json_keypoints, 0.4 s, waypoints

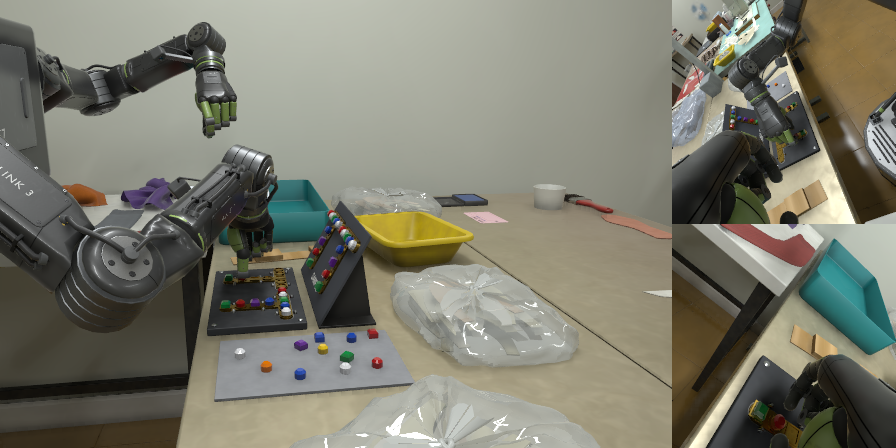R 402 94 785, 0 0 -100, -1 100 0, 14, tips 17 26 107, 17 66 108, 7 44 72, -10 41 64, -22 39 58. L 342 338 997, 0 0 -100, -17 99 0, 17, tips 17 -25 106, 17 -70 108, 6 -44 74, -10 -40 66, -21 -39 59. Base. Camera 420 -847 1098, 15 96 -23, 99 -15 0
{"right": {"points": [401.3, 94.1, 904.9, 401.9, 77.1, 784.9, 401.7, 110.7, 784.8], "thumb": [16.9, 26.1, 106.6], "index": [17.4, 65.9, 108.2], "middle": [6.5, 43.6, 72.3], "ring": [-10.3, 41.1, 63.7], "little": [-22.0, 39.3, 57.7]}, "left": {"points": [342.7, 337.7, 1117.3, 339.2, 356.5, 997.4, 345.4, 319.9, 997.3], "thumb": [17.0, -24.6, 106.4], "index": [17.1, -69.9, 107.9], "middle": [6.4, -43.5, 73.8], "ring": [-9.9, -40.1, 65.9], "little": [-21.2, -38.9, 59.3]}, "base": [0.0, 0.0, 0.000]}

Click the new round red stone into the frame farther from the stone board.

{"right": {"points": [406.0, 80.0, 898.5, 405.7, 64.2, 778.5, 405.7, 96.0, 778.5], "thumb": [17.3, 27.5, 106.0], "index": [17.3, 65.1, 108.2], "middle": [6.5, 43.7, 73.5], "ring": [-10.2, 40.1, 65.8], "little": [-21.7, 39.4, 58.1]}, "left": {"points": [342.1, 337.4, 1117.4, 339.1, 356.8, 997.5, 345.1, 319.2, 997.4], "index": [17.1, -70.1, 107.9], "middle": [6.4, -43.3, 73.7], "ring": [-9.9, -40.1, 66.1], "little": [-21.1, -39.4, 58.6]}, "base": [-0.2, -0.2, 0.000]}
